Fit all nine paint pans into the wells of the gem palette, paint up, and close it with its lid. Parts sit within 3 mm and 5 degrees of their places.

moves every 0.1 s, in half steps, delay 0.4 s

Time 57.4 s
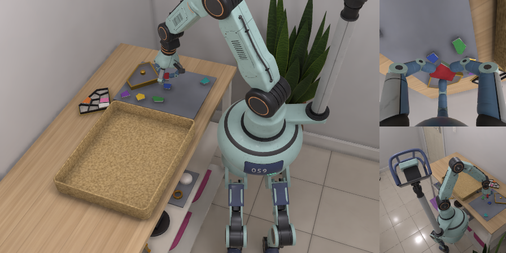C545 R457787609476596518406482470032t500477632i522511632m479512632e516670552

R387502475516448497500i484497491m514491490
R385502477517448495500
R385502477516448494500
R385502477512448487500
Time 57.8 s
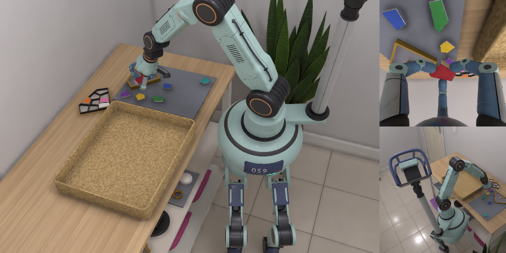C545 R433787604463591521425485435032t500477632i521511632m479512632e507675551

R385502477508448479500
R393502480507454475500
R400500482506456473500
R416508484503462476500
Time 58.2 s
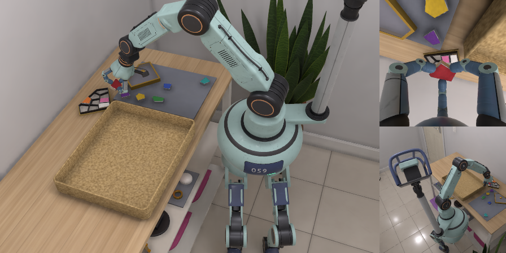C545 R408787599461591516455497410032t500477632i521511632m478512632e493685552

R433522488502470482500
R442532490502474487500m516493490
R459532491500482492500
R478534496502490496500
